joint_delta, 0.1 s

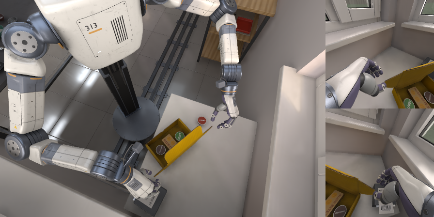R joints 35 39 -43 105 42 -63 47, 575 -135 228, -2 34 -94, 100 8 0, 26, tips 15 26 125, 21 67 125, 4 68 125, -13 68 122, -27 70 109. L joints 31 63 -49 108 57 -35 57, 546 226 221, 4 -57 -82, -100 -8 0, 26, tips 15 -26 124, 21 -67 125, 4 -67 125, -13 -68 121, -28 -70 109. Torso joints 874. Base. Camera 609 -113 923, -33 23 -91, 57 82 0

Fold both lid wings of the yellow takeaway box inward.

R489491483485480524506499t500500500m500499500l499500500 L486474496489461505516501t500501500i500499500m500500500r500500500l500500500 B500500500
